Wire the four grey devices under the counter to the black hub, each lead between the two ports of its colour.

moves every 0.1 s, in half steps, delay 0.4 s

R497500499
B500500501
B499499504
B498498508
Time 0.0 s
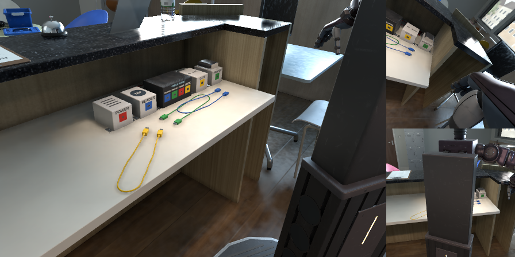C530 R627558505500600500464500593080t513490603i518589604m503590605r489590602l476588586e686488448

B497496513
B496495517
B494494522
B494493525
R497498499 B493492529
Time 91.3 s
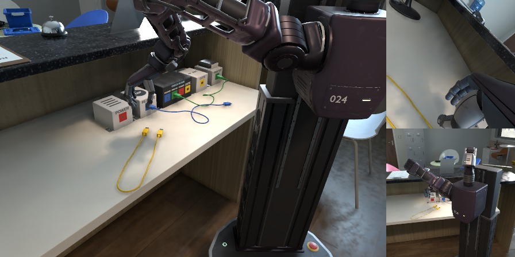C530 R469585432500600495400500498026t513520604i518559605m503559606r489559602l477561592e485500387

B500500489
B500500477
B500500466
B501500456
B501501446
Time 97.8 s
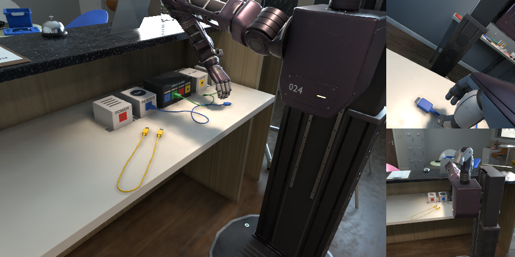C530 R538609511509599506558500419026t513520604i518559605m503559606r489559602l477561592e493519486

R515546507
R508534504
R504522501
R502512499
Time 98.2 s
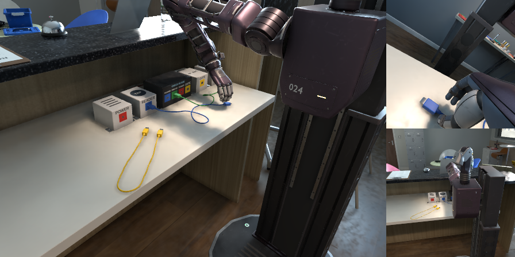C530 R540614512508600506560500420026t513520604i518559605m503559606r489559602l477561592e494522488

hold
hold
Rm501501501
Rm501502501
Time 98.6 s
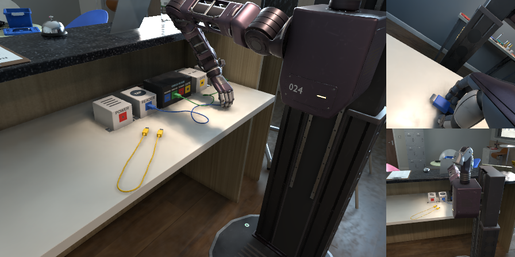C530 R542620513508599506561500421026t513520604i518559605m503558605r489559602l477561592e497528491

hold
R500500500
Rt500505500i500494500m500496501r500495500l500495500
hold
Rt500505500i500494500m500495500r500495500l500495500
Rt500504500i500494500m500495500r500495500l500494500
Rt500504500i500496500m500495500r500495500l500494500
Rt500499500i500499499m500495500r500495500l501494500
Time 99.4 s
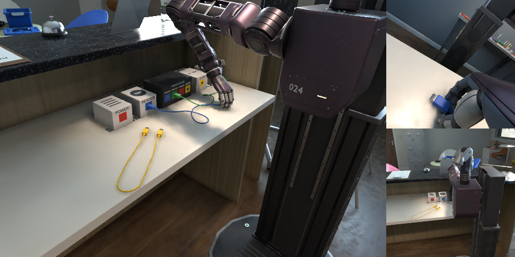C530 R542620513508600506561500421022t513522604i518556606m504557605r489557602l476558592e497528491

Rm500495500r500494500l501494500
Rm500496500r500494500l500494500
Rm500496501r500494500
Rm500496500r500494500l500496500
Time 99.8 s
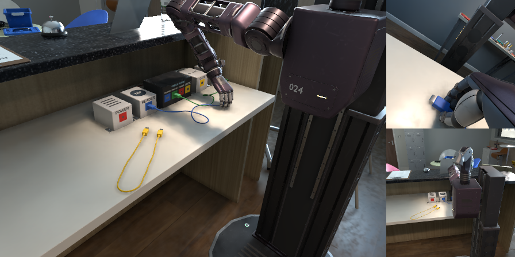C530 R542620513508600506561500421014t512524605i518552606m504551605r489550602l476551592e497528491

Ri500501500m500496500r500494500l500495500
Rm500495500
hold
Rm500495500
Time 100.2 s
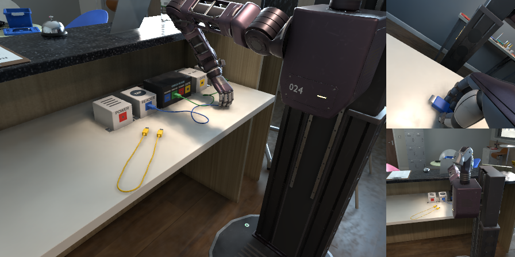C530 R542620513508600506561500421014t513522605i518552605m504546605r489544603l476545592e497528491

Rt500512497i500497499m500499499r501503499l501504500
Rt501520495i500492498m500497498
Rt502526492i499490497m500495497
Rr500501500
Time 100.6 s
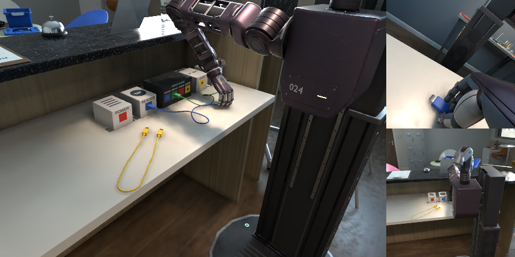C530 R542620513508600506561500421014t513521605i518553605m504543606r489539603l476540592e497528491

Rt501523492i499490497
Ri500489497m501493497r500499500l500499500
Rt501523491i500488496m501492497
hold
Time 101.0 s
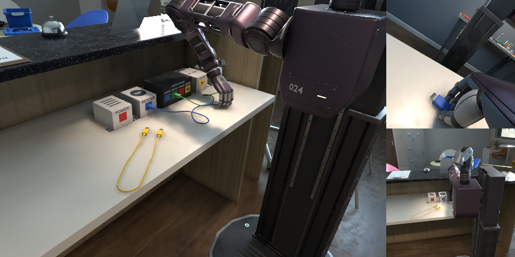C530 R542620514508599506561500421009t514526605i517552605m503544605r490542602l477544592e497528491

hold
R496478495
R493454492500496500500
R483434482500480500500
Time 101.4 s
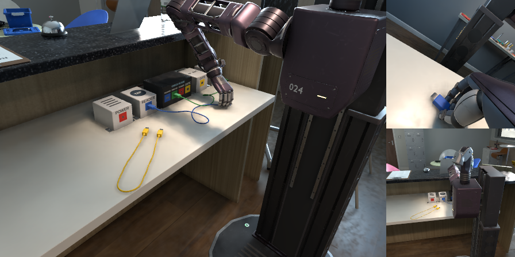C530 R542620514508599506561500421009t514526605i517552605m503544606r490542602l477543592e497528491

R473434471498462501500
R465448466497448499500
R462464464497438499500
R460476463497434499500
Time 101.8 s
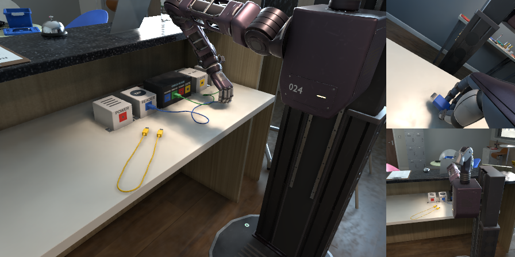C530 R541615513508599506563500422009t514526605i517552605m502544606r490542602l477543592e495525489

R460480463497434499500
R460484463497434497500
R458488466497436497500
R457492466499434496500
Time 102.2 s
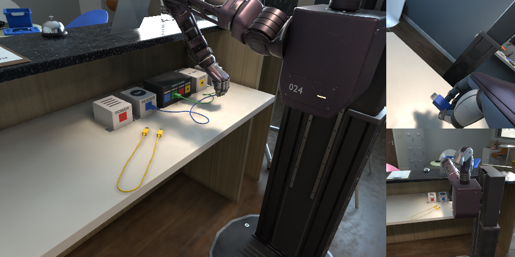C530 R534605507505600507587499450009t514526605i517552605m502544606r490542602l477543592e490512478

R455494469499436496500
R453496470499434496500
R453498470499436498500
R452502472499436498500
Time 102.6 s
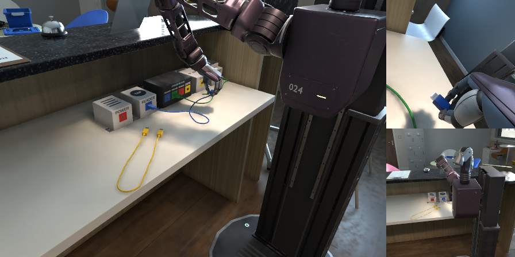C530 R525602500504600507600497494009t514526605i517552605m502544606r490542602l477543592e485505464

R450504473499434496500
R448508473499434496500
R449510475499436498500
R453512480501442497500
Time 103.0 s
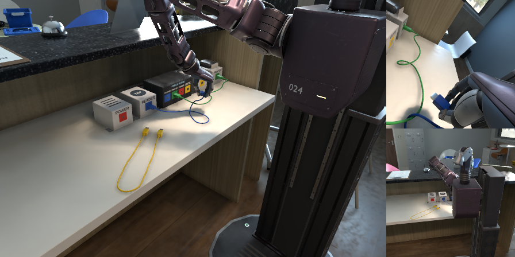C530 R516602495502600508592495538009t514526605i517552605m502544606r490542602l477543592e481504447

R457516487501452497500
R463522498500470500500
R473524507500486500500
R486516509
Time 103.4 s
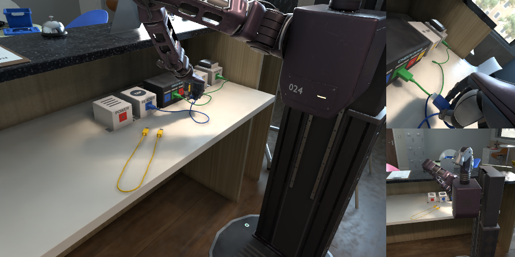C530 R505604490501600508567493574009t514526605i517552605m502544606r490542602l477543592e479508431

hold
hold
hold
hold
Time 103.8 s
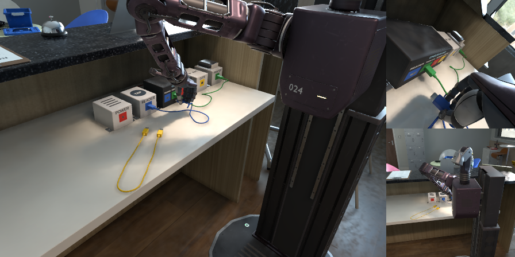C530 R498608490501600509551492585009t514526605i517552605m502544606r490542602l477543592e478515424

R489508518501500504500
R477516538503500508500
R468518549503500508500
R466512543502500506500
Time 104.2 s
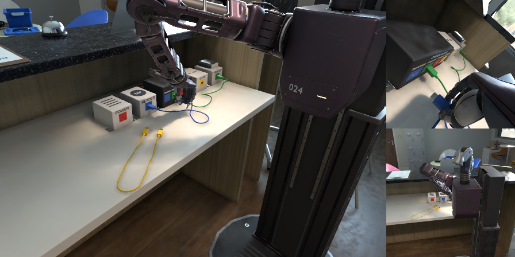C530 R498608491501600509552492585009t514526605i517552605m502544606r490542602l477543592e478515424

R473504531
R479500520
R485498512
R490498508
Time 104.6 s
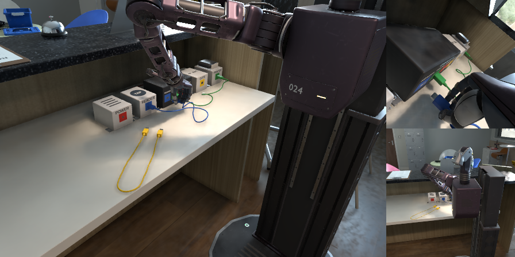C530 R493611498497599510552493585009t514526605i517552605m502544606r490542602l477543592e477518429

R493500505
hold
Rt502524491i500487496r500498500l500499500
hold
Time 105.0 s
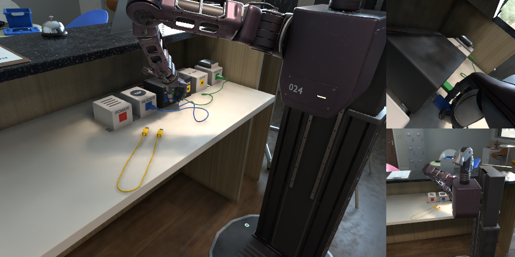C530 R489612502497599511552493585009t514526605i517552605m502544607r490542602l477543592e476519434

hold
R492500503
R487500506
R482500508501498502500
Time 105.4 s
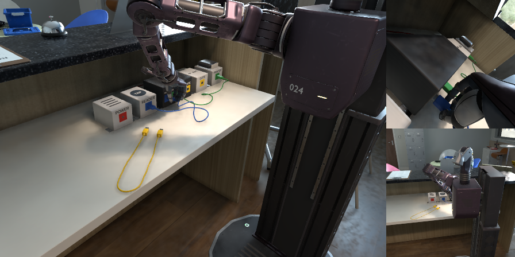C530 R489612502497599511552493585009t513526605i518552605m502544607r490541603l477543592e476519434

R481500511
R476500510m502490496l500499500
R478500510
R474500511
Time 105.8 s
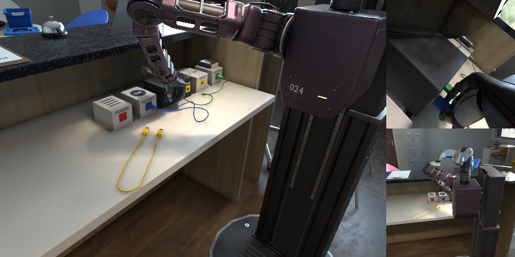C530 R488612503497599511552492585009t512526605i518552606m502544607r489541603l477542592e476519435

R469500515501498504500
R469500515
R470500512
R483500506
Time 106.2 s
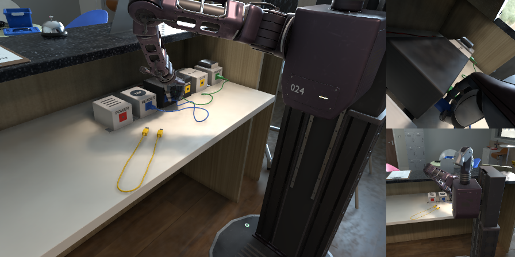C530 R487612504498599511552492585010t512526605i518552606m503544607r489541603l477541592e476519436

R495500498
R502500493
R507500491
R507500491
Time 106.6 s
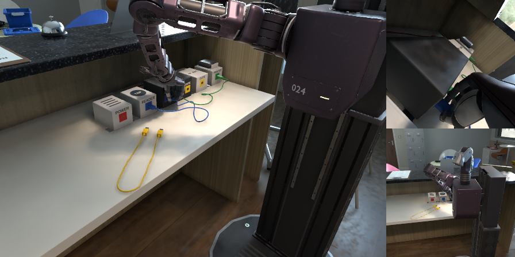C530 R487612504498599511553492585010t511525605i518551606m503544607r489541603l477541592e476519437

hold
Rt501523492r500498499
Rt501525490i499486495m500490494
hold
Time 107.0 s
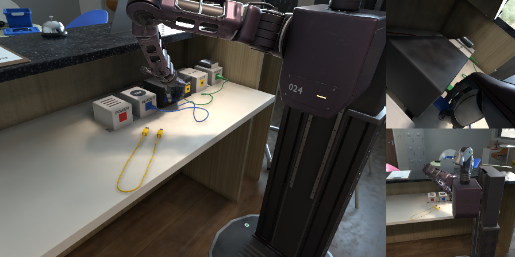C530 R488612503496599511552493585009t514526605i518552606m504544607r490541603l477541592e476519434

R503498497t500522492i499488496m500492495r500500499l499501500
R500498500t499511496i499495498m499501498r500507500l499507501
R505486496t498498499i499503499m499512500r500512500l499516500
R516466486t498493500i499506500m499513499r500514500l500517500
R525452462500508500500t498492500i499505500m500512499r501509499l501512499
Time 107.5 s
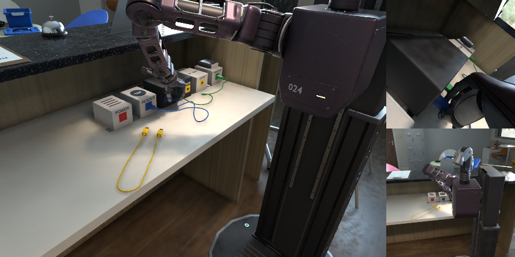C530 R488612503496599511551493585009t515526605i519552606m504544607r489541603l477541592e476519434

R524450428499520503500m500505499r500508500l501506499
R514462406499532503500t500498500i500501500
R504478395496540501500
R496492398496542501500t500501500
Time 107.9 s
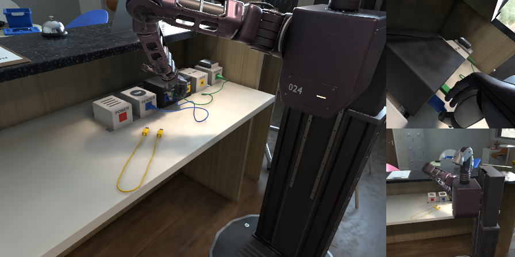C530 R490608501496599511552493585021t513523605i518557606m503556606r489554602l476557592e477517433

R489498400496544501500e518484455
R482500407499544503500e515492463
R475500409497544503500e512496473
R467502416497542503500e507500483
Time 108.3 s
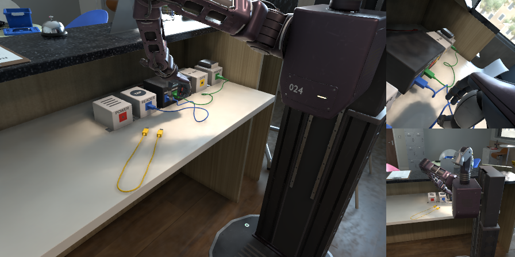C530 R491601483497599511570494572027t513519605i518559606m503559605r489559602l477561592e482506422

R459502423497542503500
R452504430499544503500
R445504434497544503500
R443508439497542503500
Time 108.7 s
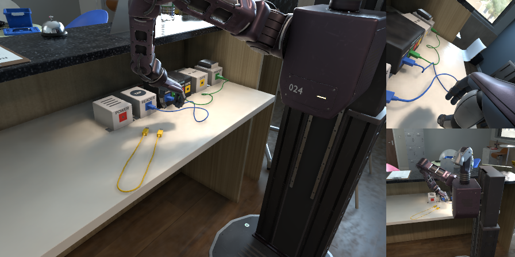C530 R487601465498599511588497548026t513520605i518559606m503559605r489560602l477561592e485503414

R440516444499540504500e485546494
R450526458499532503500e483554495
R466536480499518503500
R482534498
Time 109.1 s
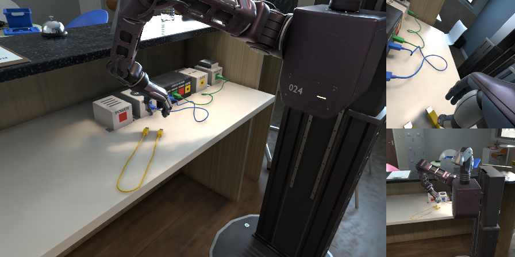C530 R477602452499599510598499521026t513520605i518559606m503559605r489560602l477561592e485506412

R495520504501502502500
hold
hold
R502498499
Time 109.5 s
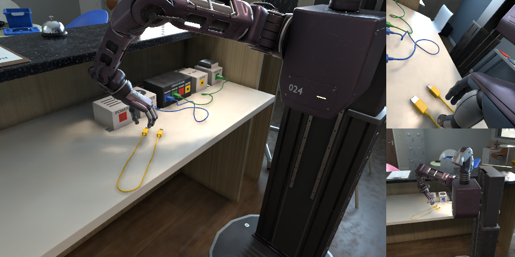C530 R468607445500599510600500503026t513520605i518559606m503559605r489560602l477561592e482514412

R501502502
R501518515
R501536527497502499500
R500546530e486548520
R500546523e490554508
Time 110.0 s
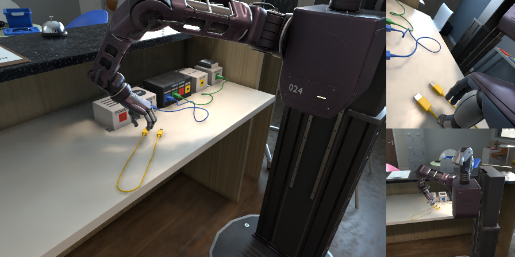C530 R467609445499599511600500502026t513520605i518559606m503559605r489560602l477561592e481517412

R502536512
R503524503
R503512501
hold
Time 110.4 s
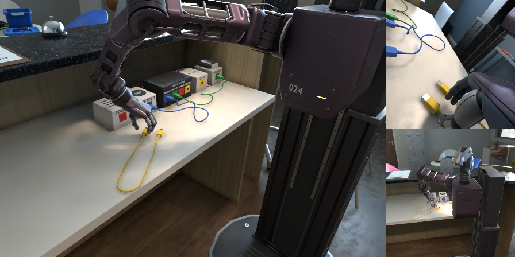C530 R467615449500600510600500501026t513520605i518559606m503559605r489560602l477561592e479523416

hold
hold
hold
Rt500505500i500493500m500496501r500495500l500495500
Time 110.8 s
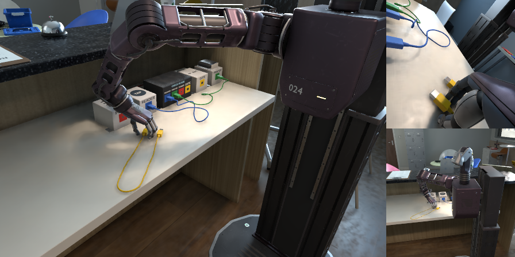C530 R467620451500600510600500501026t513520605i518559606m503559605r489560602l477561592e478528416

R500500500
Rt500505500i500493499m500495500r500494500l500495500
R498502501t500504500i500493499m500495500r500494500l500495500
Rt500504500i500494500m500495500r500494500l500495500
Rt500499500i500499500m500495500r500494500l500495500
Rm500495500r500494500l500495500
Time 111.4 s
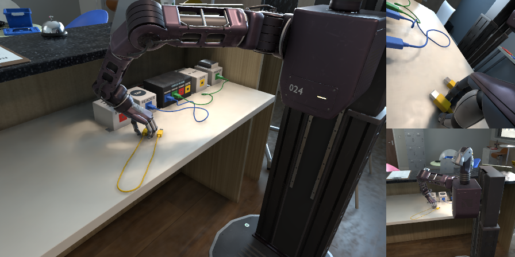C530 R467620451500600509600500501019t513523605i518554606m503557605r489556602l477557592e478528416

Ri500500499m500495500r500494500l501495500
Rm500496500r500495500l501495500
Rm500496501l500496500
Rm500496501r500495499l500495500
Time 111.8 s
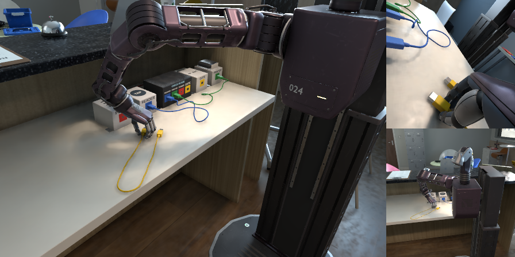C530 R467620451500600509600500501013t512525605i518551606m503551605r489549602l476551592e478529416

Rt500501500m500496501l500495500
Rt500504500i500499500m500499500r501500500l500498500
Rt501513497i500494499m501498499l500501500
Rt502521494i499490497m501496498
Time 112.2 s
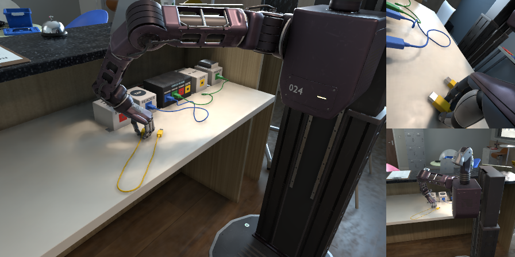C530 R467620451500600509600500501012t512523605i518551605m503546605r489543603l477545592e478529416

Rt502525491i499488496m501493497r500499500l500501500
Ri499488495l500499500
hold
Ri499487495
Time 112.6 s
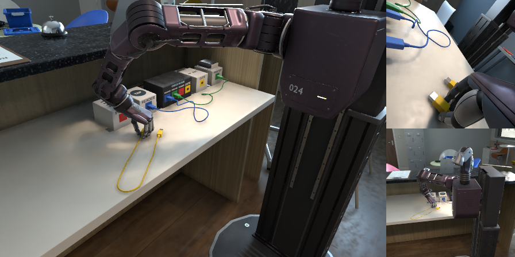C530 R467620451500600509600500501010t513524605i518551606m503544605r490541602l477542592e478528416

hold
hold
R508480497501502502500
R515458495501504502500
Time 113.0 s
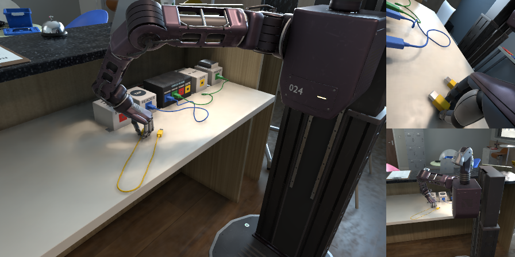C530 R467620451500600509600500501008t513526605i517550605m504544605r490541603l476542592e478528416

R536436494500508500500
R559430501497512499500
R589438513496516499500
R609454528494516500500
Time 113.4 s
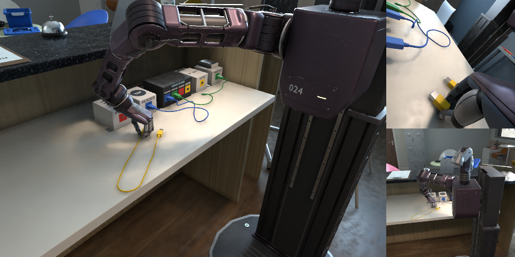C530 R467619451500600509600500501008t513526605i517550605m504544606r489541603l476542592e478527416

R618468546496510499500
R615480562496502499500
R609488576497494499500
R600494586499486498500
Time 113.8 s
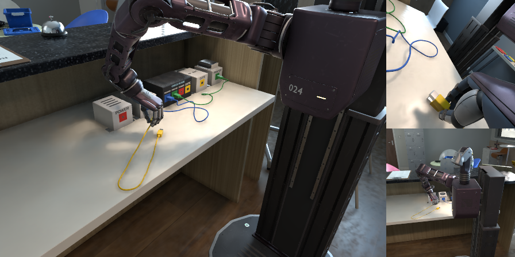C530 R478607451500600508600501493008t513526605i517550605m504544606r489541603l476542592e481513414

R592496595501476497500
R583500600501466497500
R570502603501454497500
R557504603501444497500
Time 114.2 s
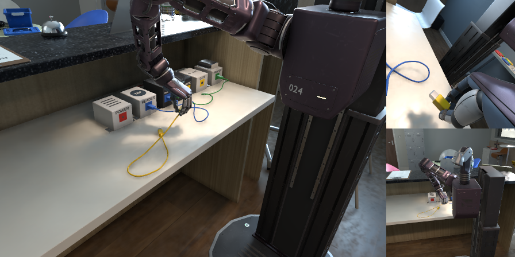C530 R500602462500600504600501490008t513526605i517550605m504544606r489541603l476542592e482504423

R540504592501440496500
R526504580502438495500
R512504570504436494500
R505504564505436496500
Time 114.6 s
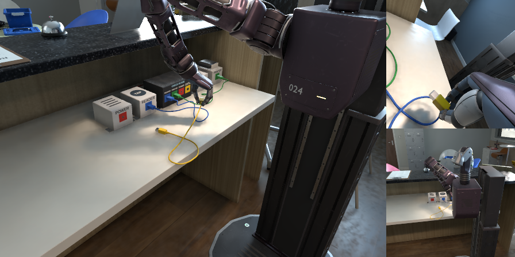C530 R517602481500600504599500512008t513526605i517550605m504544606r489541603l476542592e481504438

R500506561503438497500
R496510561503440497500
R490516556503448497500
R482520553504460499500
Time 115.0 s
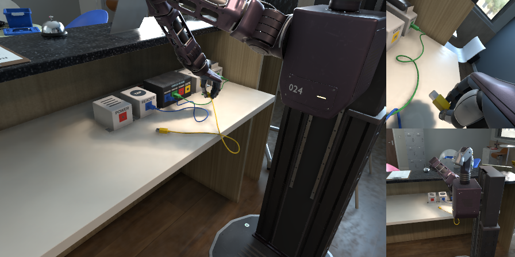C530 R523603497501600504586497551008t513526605i517550605m504544606r489541603l476542592e480507448

R478522539504478499500
R479520524502492499500
R487512511
hold
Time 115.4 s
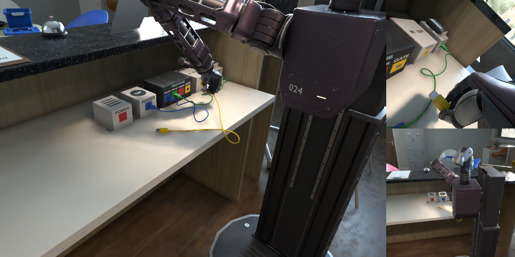C530 R523605509501600506559494581008t514526605i517550606m504544606r489541603l476542592e480513455

R500500500
hold
hold
R487506517503498503500
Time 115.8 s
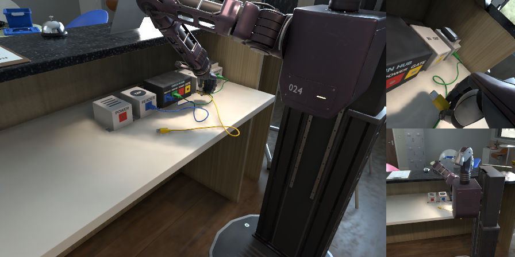C530 R519609515501600507551493586008t514526605i517550606m504544606r489541603l476542592e479518458

R475512536504496505500
R466514543504496505500
R467508539503498503500
R473502526
R479498518
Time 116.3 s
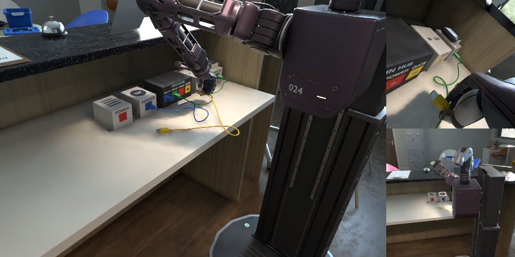C530 R518610516501600508550493586008t514526605i517550606m504544606r489541603l476542592e479518458

R486498509
R490498508
R493498505
hold
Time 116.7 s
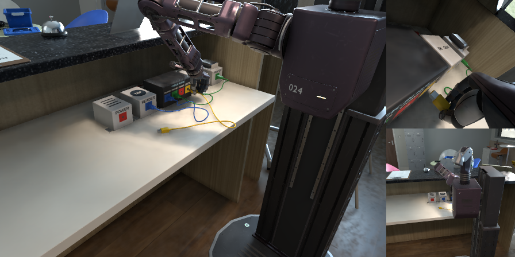C530 R512612525498600510549492587008t514526605i517550606m504544606r489541603l476542592e480521461

hold
R491500503
R484500508
R481500511
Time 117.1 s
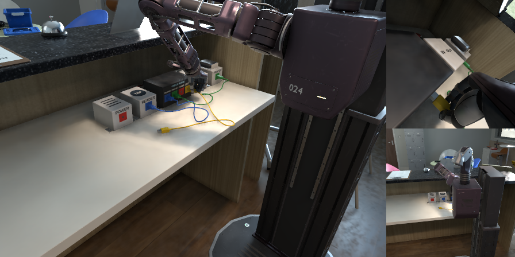C530 R510612526499600510549492587008t513526605i517550606m504544606r489541603l476542592e480521462

R479500512
R475498513
R469498513
R465500514
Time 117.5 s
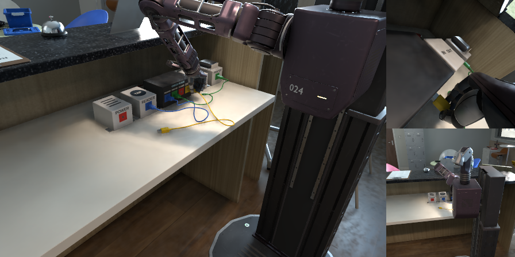C530 R509612527499600510549492587008t513526605i517551606m504544606r489541603l476542592e480521462

R467500516
R467498516
R469498513
R481498507
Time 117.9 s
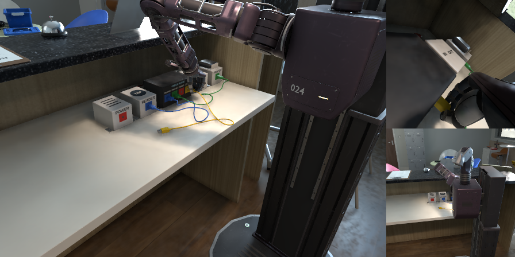C530 R508612528500600509550492586008t512527605i516551606m503545606r489541603l476542592e480521462

R494498500
R501498496
R506498494
R504498494
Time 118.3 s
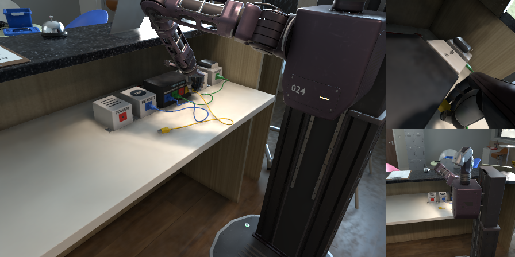C530 R507612528501600508551492586008t511526605i516550606m503544606r489541603l476542592e480521462

R504498494
R502498495t501521493i500488496r500498499l500499500
hold
Rt501523491i500486495m500492496
